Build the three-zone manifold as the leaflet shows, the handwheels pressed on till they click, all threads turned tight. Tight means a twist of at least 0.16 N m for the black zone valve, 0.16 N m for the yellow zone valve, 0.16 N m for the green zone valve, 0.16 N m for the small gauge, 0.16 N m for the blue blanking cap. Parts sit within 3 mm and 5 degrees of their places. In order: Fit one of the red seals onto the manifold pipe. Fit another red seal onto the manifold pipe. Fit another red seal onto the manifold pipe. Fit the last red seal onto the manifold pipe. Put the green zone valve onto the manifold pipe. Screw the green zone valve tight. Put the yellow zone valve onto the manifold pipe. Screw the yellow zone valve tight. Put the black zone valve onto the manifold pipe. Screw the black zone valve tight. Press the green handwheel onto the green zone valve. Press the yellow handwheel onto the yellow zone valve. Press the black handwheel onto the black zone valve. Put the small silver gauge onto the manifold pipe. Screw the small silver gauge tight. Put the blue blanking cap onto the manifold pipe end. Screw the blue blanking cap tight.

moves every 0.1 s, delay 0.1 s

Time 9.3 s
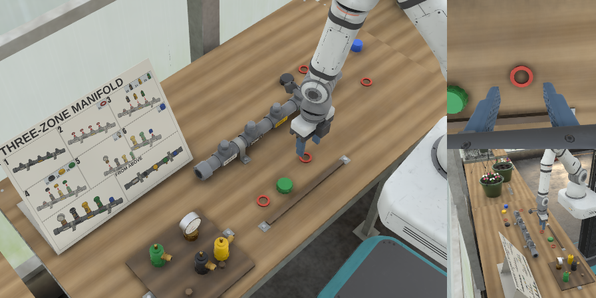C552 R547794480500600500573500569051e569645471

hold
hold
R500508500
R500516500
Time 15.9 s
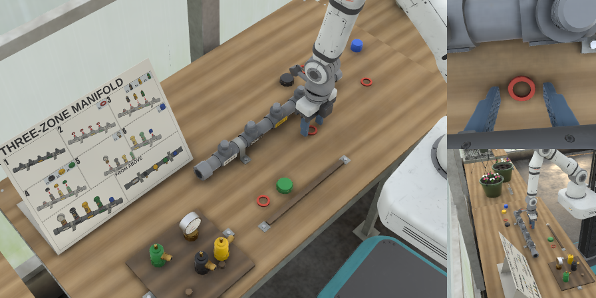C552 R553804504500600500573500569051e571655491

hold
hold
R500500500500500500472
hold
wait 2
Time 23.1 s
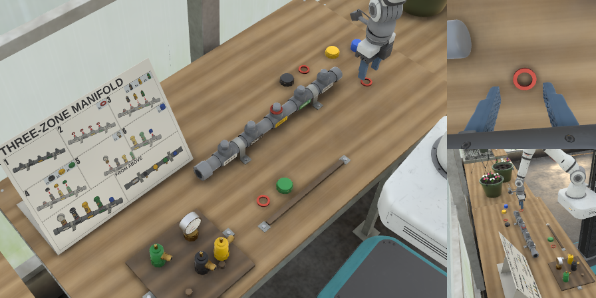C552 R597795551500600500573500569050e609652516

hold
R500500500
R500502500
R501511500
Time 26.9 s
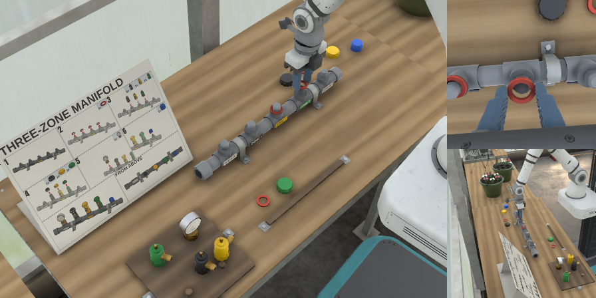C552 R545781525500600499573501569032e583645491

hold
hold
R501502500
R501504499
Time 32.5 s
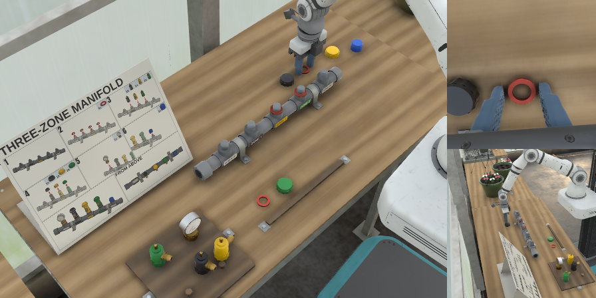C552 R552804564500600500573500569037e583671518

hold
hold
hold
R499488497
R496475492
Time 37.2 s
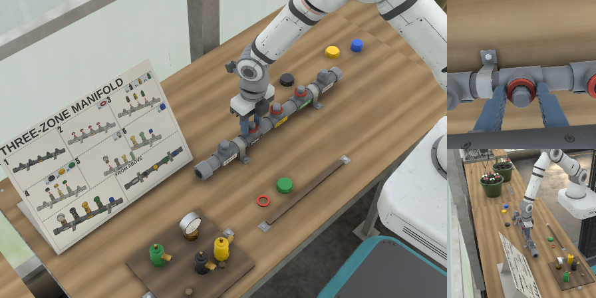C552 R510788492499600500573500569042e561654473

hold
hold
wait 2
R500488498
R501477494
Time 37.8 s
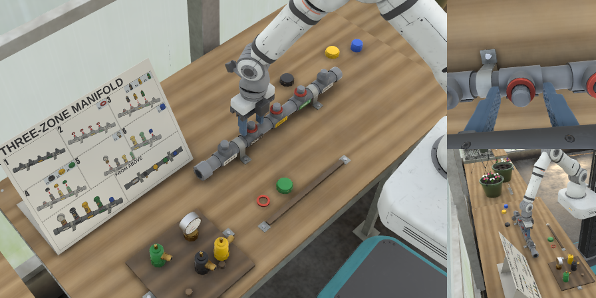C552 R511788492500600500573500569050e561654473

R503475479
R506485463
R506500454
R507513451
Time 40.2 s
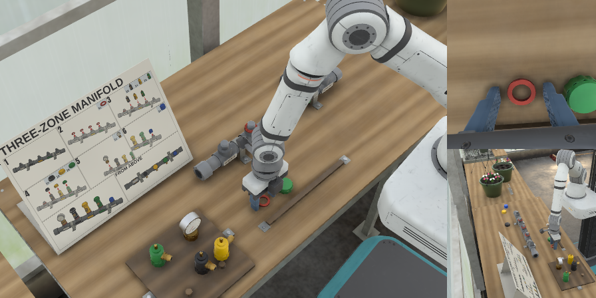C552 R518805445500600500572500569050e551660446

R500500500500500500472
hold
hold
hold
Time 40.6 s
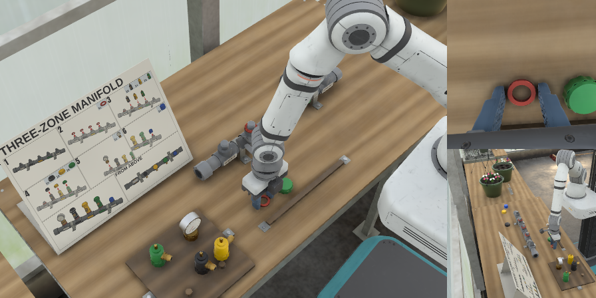C552 R518805445500600500572500569034e551660446

hold
hold
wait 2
R499488501
R497476503
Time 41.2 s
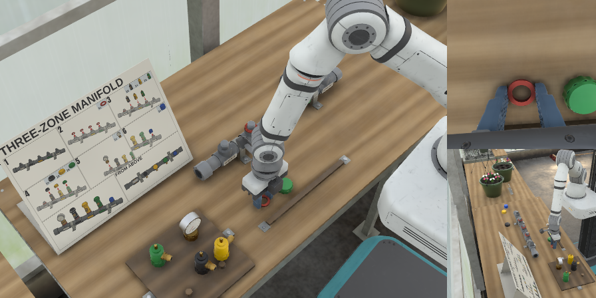C552 R518805445500600500572500569032e551660446

R492466510
R487463518
R480463526
R477466530
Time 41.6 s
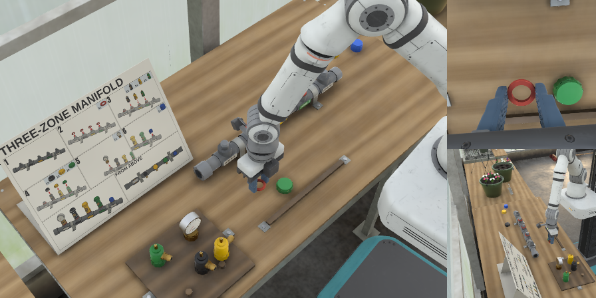C552 R514791451500600500572500569032e557652448

R474472533
R472478535
R471486537
R471494537
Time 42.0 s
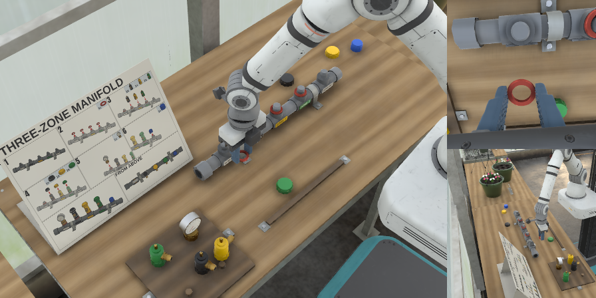C552 R503780464500600500572500569032e561649455

R476503530
R483509521
R492508511
hold
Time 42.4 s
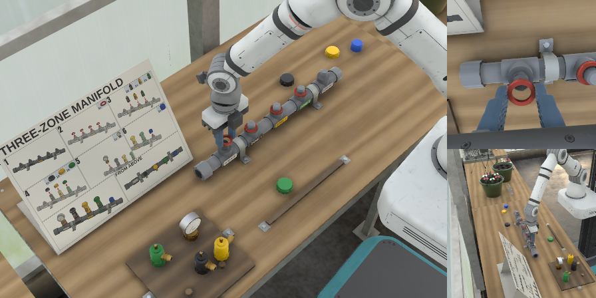C552 R494781475500600500572500569032e557655462

hold
hold
hold
R500502499
R499504499
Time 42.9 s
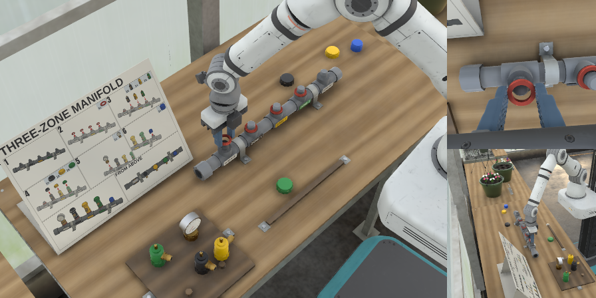C552 R493782476500600500572500569032e556656462

R499506499
R500508500
R500510500
R500511500
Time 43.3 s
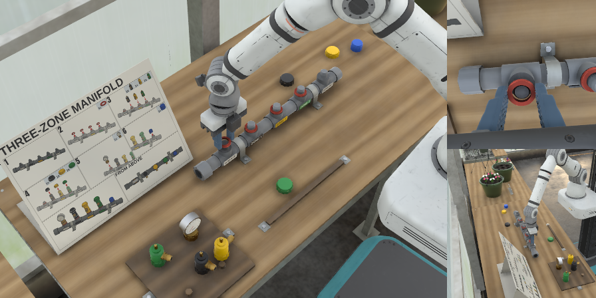C552 R493784476500600500572500569032e555657462

R500514500
R500516500
R501516500
R501514500
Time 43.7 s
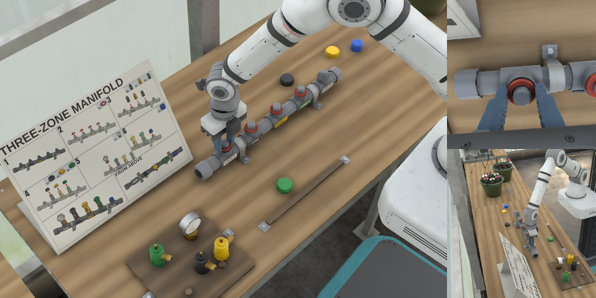C552 R493788476500600500572500569032e553660463

R501512500
R501511500
R501506500
R501501500
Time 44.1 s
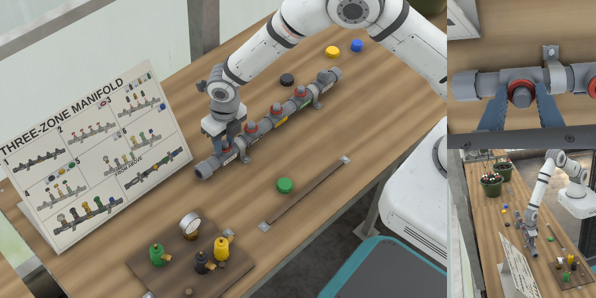C552 R493789476499600500572500569032e553660463

R501500500
hold
hold
R501500500500500499518
hold
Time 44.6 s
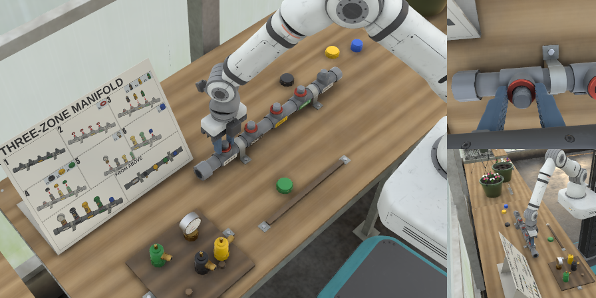C552 R493789476499600500572500569032e553660463

hold
hold
hold
hold
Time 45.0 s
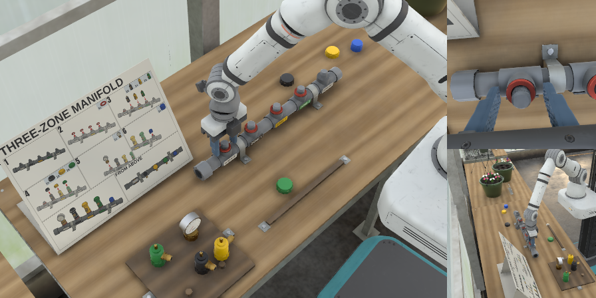C552 R493789476500600500572500569050e553660463

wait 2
R499488497500498500496
R496477493500496500500
R489473480500493501500
R483479467499489500500
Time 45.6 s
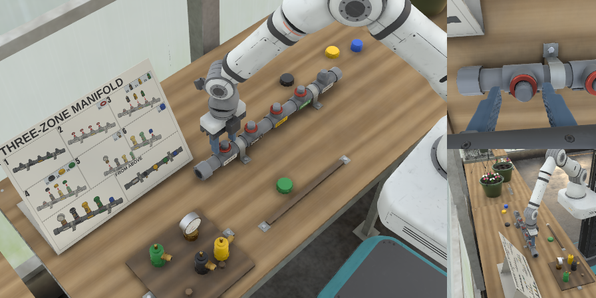C552 R492784474500600500570500571046e554658462

R478488458500487500500
R476495454500487500500
R476498453500487500500
R475499454499487500500
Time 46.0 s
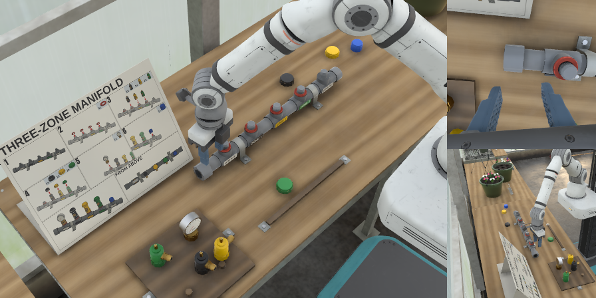C552 R485778458500600500557500582046e553657453

R475499454500487500500
R475499454500487500500
R476499453500487500500
R476499454499487500500
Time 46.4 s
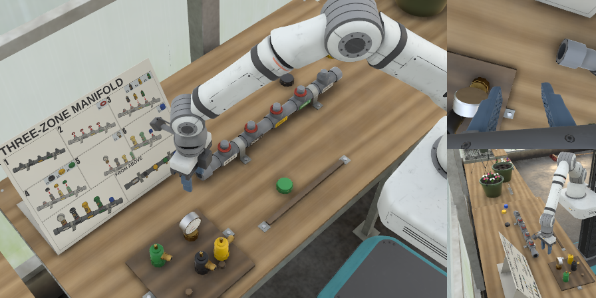C552 R475778439500600500541500591046e549663442

R475499454499487500500
R475500454500487500500
R476503454500487501500
R477506455499487501500
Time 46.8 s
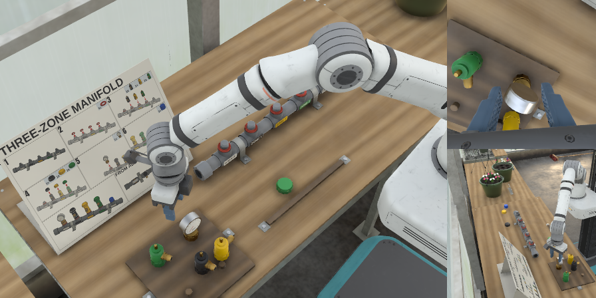C552 R465777420501600500523500597046e544673432

R480507462499490500500
R485506472500493500500
R491504485
R497501494
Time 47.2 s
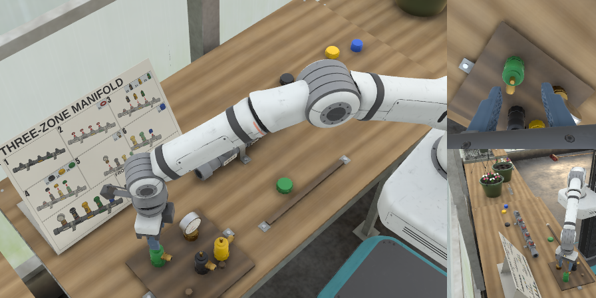C552 R457780404501600500509500600046e540685424

hold
hold
R500511500500499500500
R500523500500497500500
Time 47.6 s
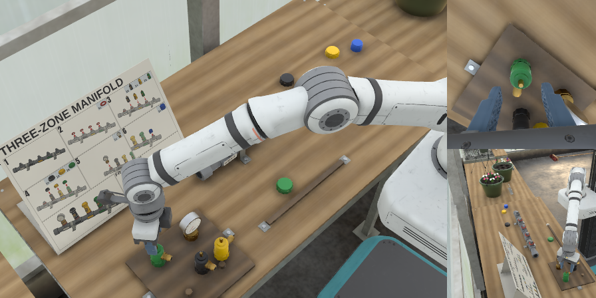C552 R456780402500600500508500600046e540687423

R500532500500497500500
R499531500
R500526500500499501500
R500518500
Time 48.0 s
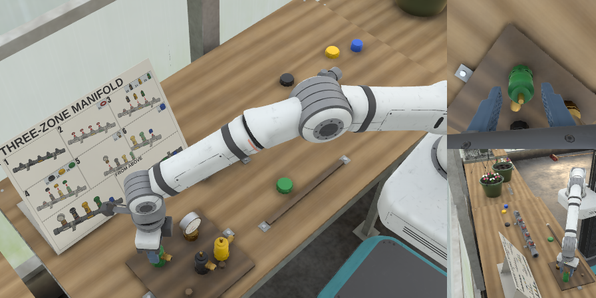C552 R456790402501600500505500600046e538694422

R501509500
hold
hold
hold
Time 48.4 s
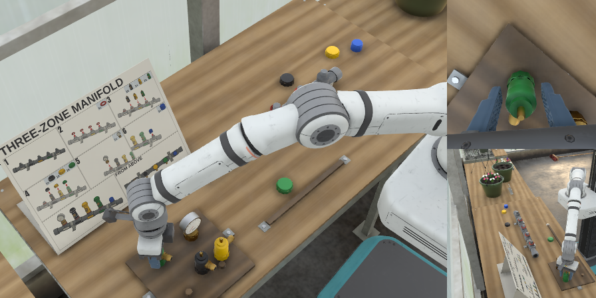C552 R456796402500600500504500600046e537696422

hold
R500500500500500500474
hold
hold
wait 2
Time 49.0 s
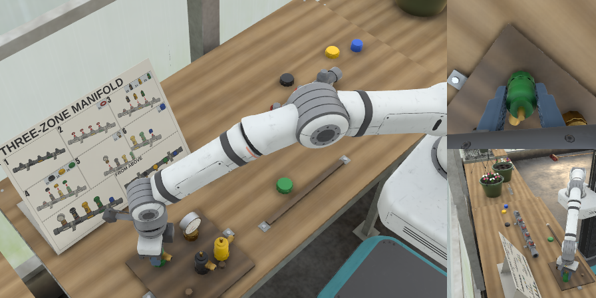C552 R456796402500600500504500600032e537696422

hold
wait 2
R500486500
R501471501
R506457508500502500500
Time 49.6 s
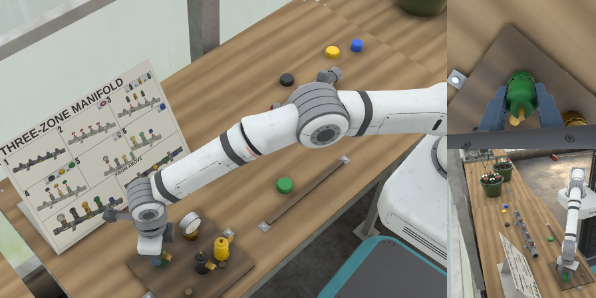C552 R456795402500600500504500600031e537695422

R514453518500503499500
R521456528500504499500
R526464534500505500500
R530477540500505500500
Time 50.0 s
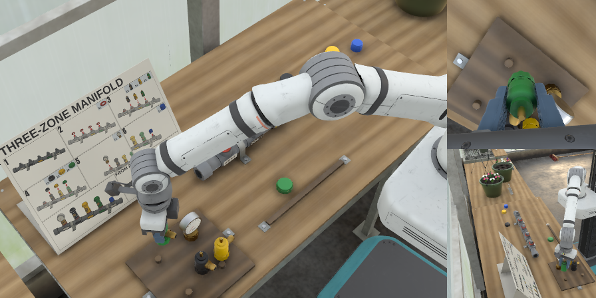C552 R459779407500600500507500600031e542678426

R533487543500504499500
R535495545500504499500
R535498546500505500500
R535499546500505500500
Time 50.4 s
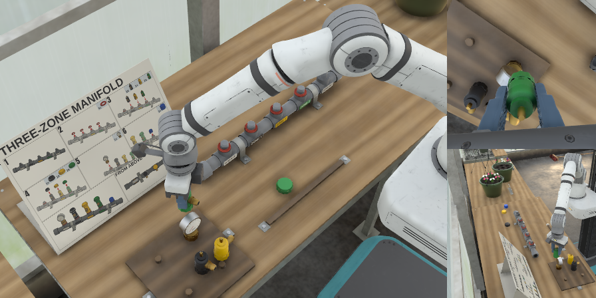C552 R473771426500600500514500599031e551661436

R535499546500505499500
R534500545500504499500
R534500545501504500500
R535500545501505500500
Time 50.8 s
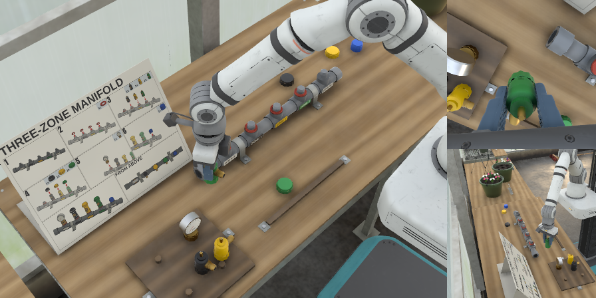C552 R486771443500600499520501598031e558651446

R535500545500505500500
R535500545500505500500
R534500546500504499500
R535499546501504499500
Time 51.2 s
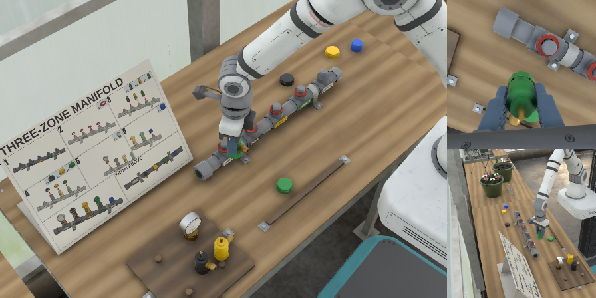C552 R501771465499600499528501596031e565645456

R534500545501505500500
R535500545500505500500
R535500545500505500500
R534500546500504499500
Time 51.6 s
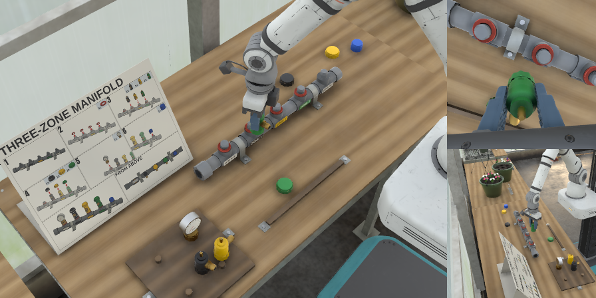C552 R515771484499600500534501594031e572641466

R534500545501504499500
R534500545501505500500
R535500545500505500500
R535501546500505500500
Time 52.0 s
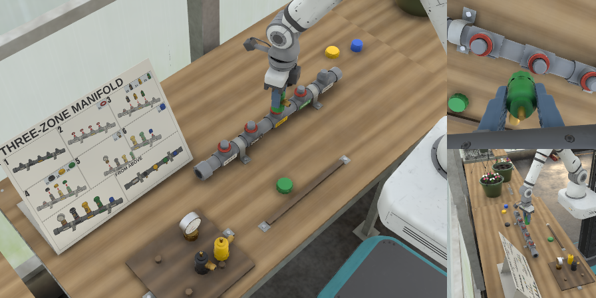C552 R528771501500600500539500592031e579639475

R533502544500504500500
R527506536501503499500
R520509527501502499500
R510507515
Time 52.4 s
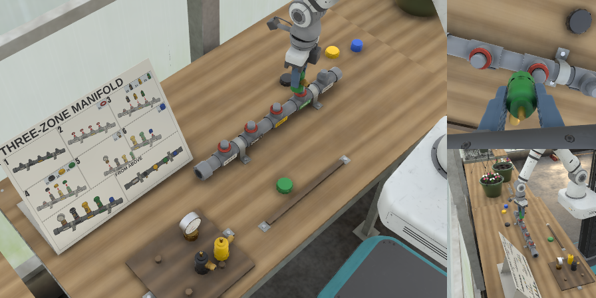C552 R542773521500600499545501589031e585640485

R504503505500501500500
hold
hold
hold
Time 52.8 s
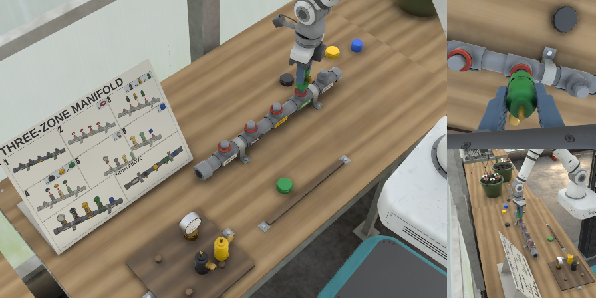C552 R545775525500600500546500589031e586641488

hold
R499502500500498500500
R499504500500497500500
R499506500
R500507500
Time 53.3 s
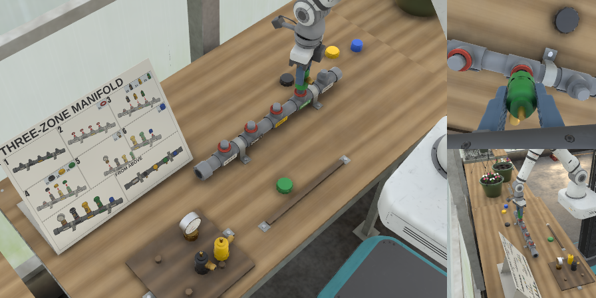C552 R545775525500600500545500589031e585642489

R500509500
R500510500
R500508500
hold
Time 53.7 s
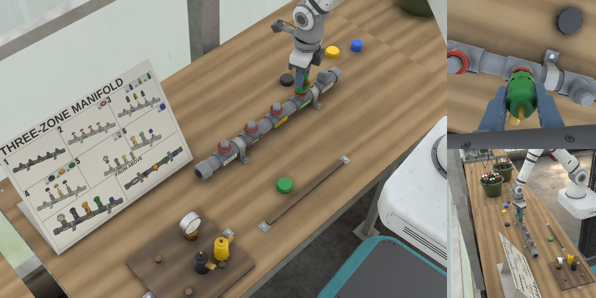C552 R545779525501600500544500590031e583644490

hold
R500502500500522501500
R500502500501545500500
R500502499501557500500
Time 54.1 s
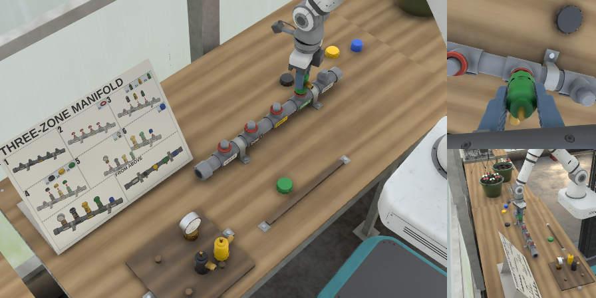C552 R545779525500600500553500585031e583644490

R500502499501558500500
R500502499501558500500
R500502499501557500500
R500502499501557499500
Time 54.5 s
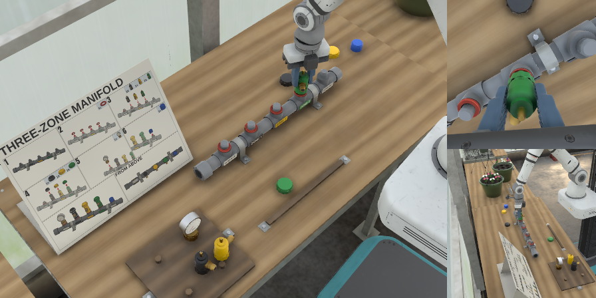C552 R545779525500600499598500520031e583644490

R499502499501558499500
R499501499501558499500
R499501499501558499500
R499501499501557499500
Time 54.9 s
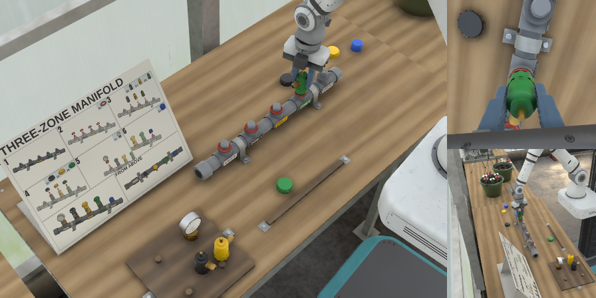C552 R545780525499600500582501443031e584644490

R499501499500557499500
R499501500500558499500
R499501500500558498500
R499500500500558498500
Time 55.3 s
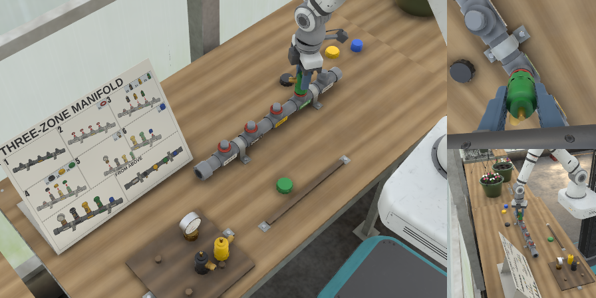C552 R545780525499600500526500403031e584644490

R499500500500554499500
R499500500500535499500
hold
R499500500500503499500
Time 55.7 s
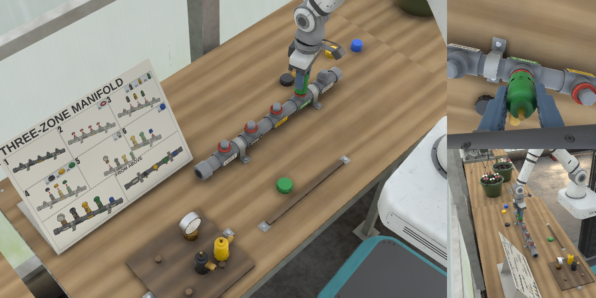C552 R545780525500600500449500414031e583644490

hold
hold
R499500500500500499510
hold
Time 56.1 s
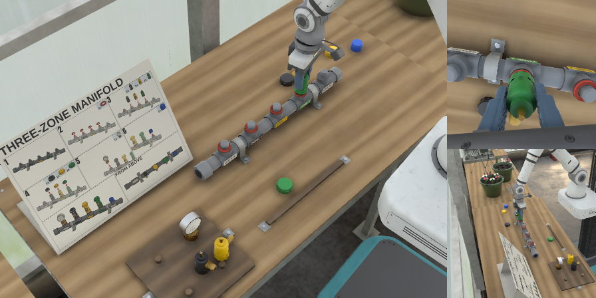C552 R545780525500600500447500415031e583644490

hold
hold
R501498500500500500500
R501490500
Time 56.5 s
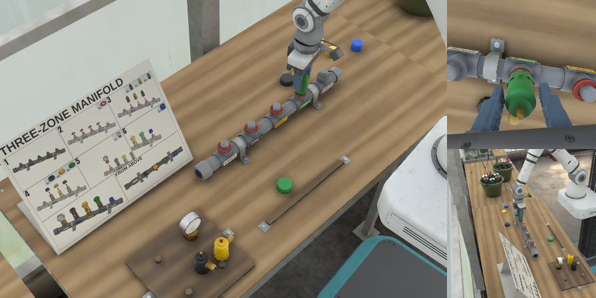C552 R545780525500600500447500415041e583644490

R501483500500496500500
R501485499500477500500
R500493499500455500500
R499498500499443500500
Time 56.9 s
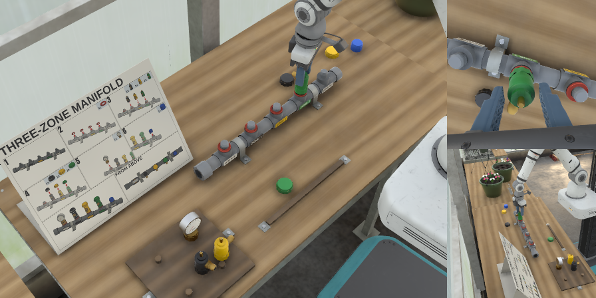C552 R545775525500600501466501406041e586641488

R500499501499441500500
R501500500499441500500
R500500500500441501500
R500500500500440501500
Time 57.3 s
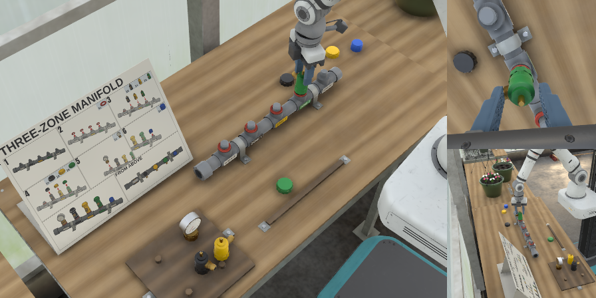C552 R545774525500600500547500412041e586641488

R500500500500440500500
R500500500499441500500
R500500499499441500500
R500500500500441500500
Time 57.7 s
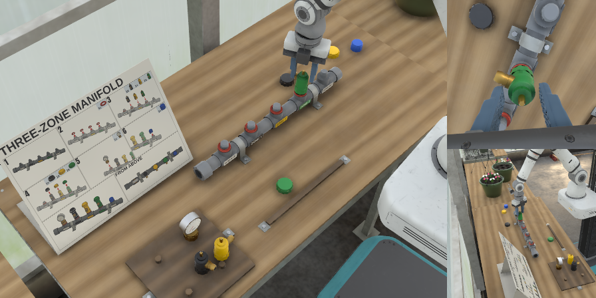C552 R545774525500600500594500467041e586641488

R500499500500440500500
R500499500500440500500
R500500500499441500500
R501500500499441500500
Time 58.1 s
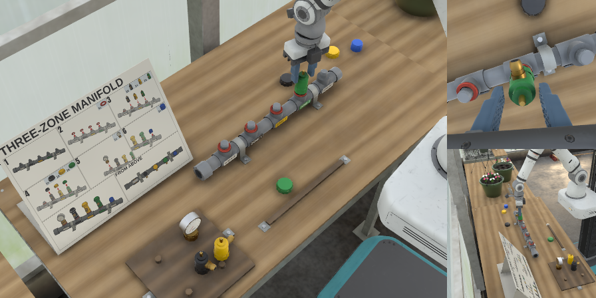C552 R545774525500600500582500558041e586641488

R500500500500441501500
R500500500500441501500
R500500500500441500500
R500500500500440500500
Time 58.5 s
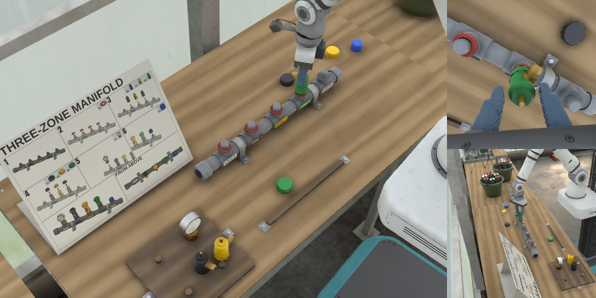C552 R545774525500600500512500599041e586641488

R500500500500440500500
R501499499500441500500
R500499500499441500500
R500500500499440500500
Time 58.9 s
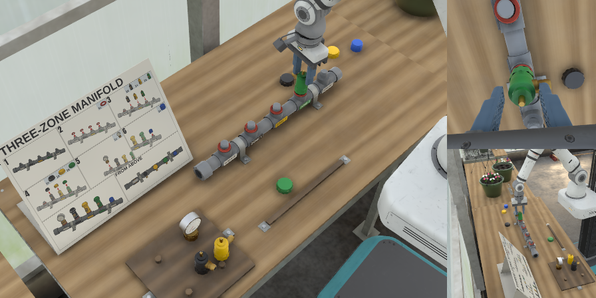C552 R545774525500600500433500574041e586641488

R500500500500440500500
R500500500500441501500
R500500500500441501500
R501500500500441500500
